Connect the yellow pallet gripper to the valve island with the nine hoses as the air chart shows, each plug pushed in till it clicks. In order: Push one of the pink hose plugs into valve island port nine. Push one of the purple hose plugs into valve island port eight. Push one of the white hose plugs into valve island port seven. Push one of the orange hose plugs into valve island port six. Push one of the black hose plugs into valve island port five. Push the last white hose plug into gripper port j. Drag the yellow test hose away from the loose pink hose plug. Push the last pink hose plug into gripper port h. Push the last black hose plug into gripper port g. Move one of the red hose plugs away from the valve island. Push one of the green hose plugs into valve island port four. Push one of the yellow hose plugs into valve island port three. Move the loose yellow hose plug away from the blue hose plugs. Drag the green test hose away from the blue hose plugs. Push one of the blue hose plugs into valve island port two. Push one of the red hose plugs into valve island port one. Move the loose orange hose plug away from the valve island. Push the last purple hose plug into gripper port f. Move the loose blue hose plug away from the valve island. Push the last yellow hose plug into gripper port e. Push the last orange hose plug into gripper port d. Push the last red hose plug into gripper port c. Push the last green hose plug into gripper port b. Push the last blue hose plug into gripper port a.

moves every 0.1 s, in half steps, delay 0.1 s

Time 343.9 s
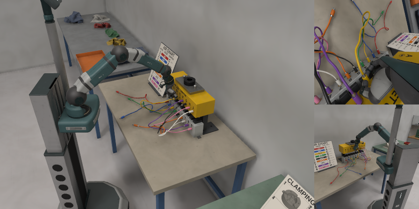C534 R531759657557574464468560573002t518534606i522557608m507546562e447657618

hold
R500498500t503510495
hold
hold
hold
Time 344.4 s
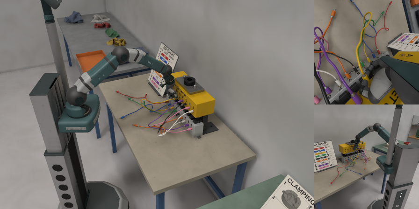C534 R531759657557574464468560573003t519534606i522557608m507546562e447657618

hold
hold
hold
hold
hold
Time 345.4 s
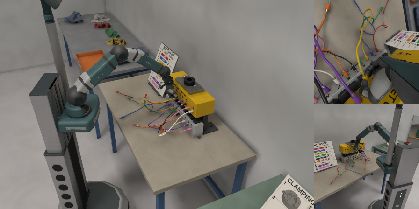C534 R532758657561571466476557578003t519534606i522557608m507546562e446654617

R509498505
R511500504
R509500503
R509498503
R508496501t503511495i499488493
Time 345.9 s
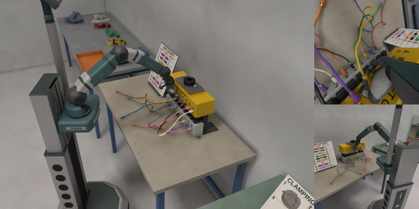C534 R534758658562571467477557579002t519534606i522557608m507546562e446655617

Rt503513494i499486491m500499500
Rt503515492i499484489
Rt504517491i500483488
Rt505519489i502481487
Rt505521488i504480486
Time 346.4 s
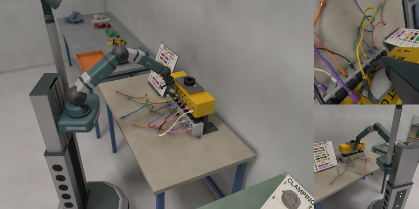C534 R534759659562571467477557579002t519535606i518558608m507545562e447656617

hold
hold
hold
hold
hold
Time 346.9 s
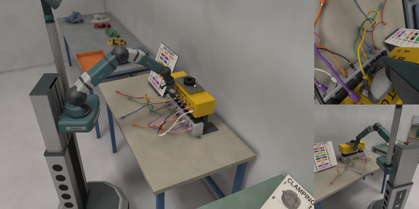C534 R534759659562571467476557578001t519535606i518558608m507545562e447656617

hold
R504494499
R510492500502500498500
R519490503
R523490506t504519489i505480485
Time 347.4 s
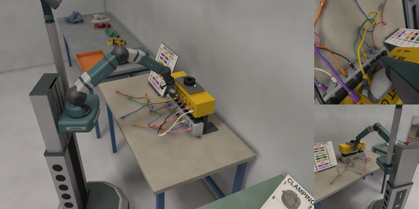C534 R535758659562571467476558578001t520536605i518558608m507545562e447657617

R526490508
R528490510t499519489
R528490510
R528488510
R528488510
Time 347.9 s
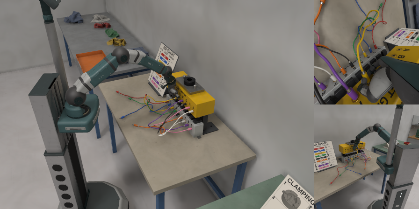C534 R536758659562571467476558578001t523536604i518558608m506545562e448659618

R524490508
R517490505
R512492502
R510492502
R510492502
hold
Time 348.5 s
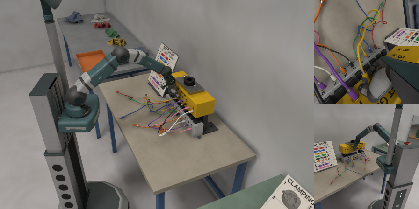C534 R536758659563571467476558578001t523536605i518559609m506545562e448657618

hold
R502502500500500500500
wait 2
R504500501
R500500500500500500500
hold
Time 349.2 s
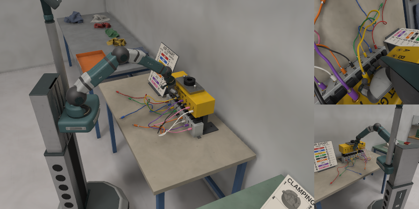C534 R536758659562571467476558578001t521536605i518559609m507545562e448657617

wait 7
Rt500512494i503486492
Rt500502499i501497499
Rt500498500i500501500
Rt500497500i500504500
Rt499495500i499507499m500500502
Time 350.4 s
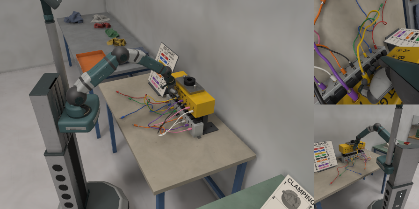C534 R535758659563571467476558578003t522534605i518560609m507545562e447657618

Rt497493501i499507499m500499506
Rt496494501i499503499m500498507
Rt497499501m500499507
Ri500499500m500499505
Rt500502500m500500504
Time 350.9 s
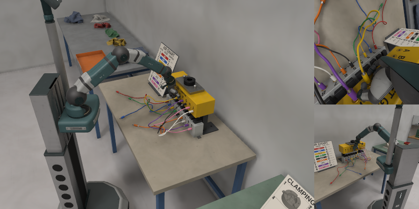C534 R535758659563571467476558578013t518527606i517566608m507543570e447657618

R500498500500496498500m499501504
R498496498499488492500m499501504
R493496497496480488500m500501503
R487498494494474487500m500501500
R487500494494478487500
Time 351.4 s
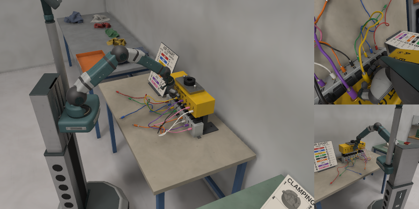C534 R535758659570566473471561574011t518529606i517566608m506543576e445654617

R491500497497488492500m500500499
hold
hold
hold
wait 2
R502498498
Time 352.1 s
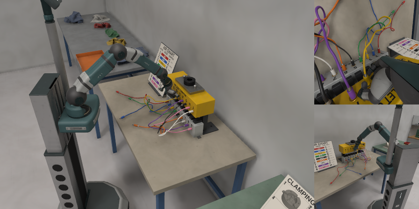C534 R534758658575562477468564570011t518529606i517566608m506544575e444652616

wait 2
R500500500
hold
Rt500505501i501495500
hold
Rt500504500i501494500
Ri500500499
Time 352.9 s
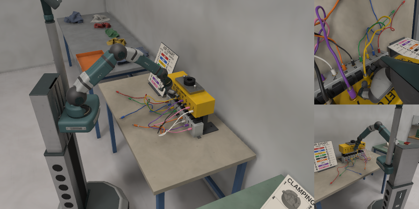C534 R534757658575562477469564570005t518533607i518562608m506543574e445652616

hold
Rt500499499i500496498
Rt501507496i502488495m500500497
Rt502515491i504481490
Rt502519489i504481488m500500497
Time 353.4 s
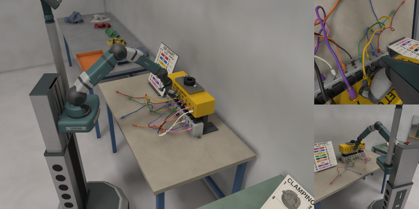C534 R534757658575562477469564570003t518533606i518559607m506543573e445652616

Rt502520488i504480487m500500497
R502498500m500500497
R506498499m500500497
R512496502m500500497
R521496505
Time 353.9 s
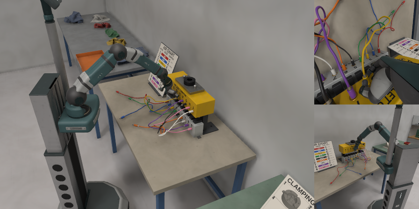C534 R534757658575562477468564570002t518534606i519559608m506544568e445653616

R525496506i504479486m500500497
R526496508
R521496505m500500497
R521494505
R523494505
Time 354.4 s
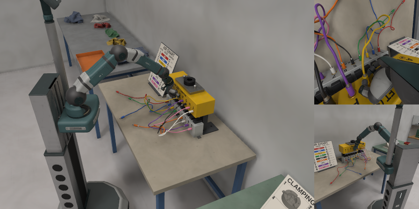C534 R536757659574563477468564570002t520535606i518560608m506544564e446655617

R521496507m500501499
hold
R514496502
R508498501
R504500499
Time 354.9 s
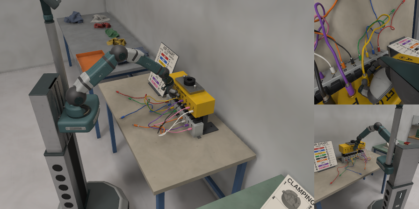C534 R536757659575562477468564570002t521535606i518560608m506545563e446654617

R502500500
hold
hold
R500500500500500500500
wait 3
Rt500514493i503484491
R502500500t500504498i501495498
R504502499t500499500i500501500
Rt500496500i499504500
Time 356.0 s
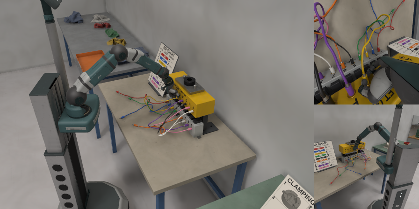C534 R536757660575562477468564570002t521534606i519559609m506545563e446654617

Rt500494501i499507500m500500501
Rt498491501i498510499m500499505
Rt497494501i499506499m500500506
Rt497498499m500500506
R496496501i500499500m500500506
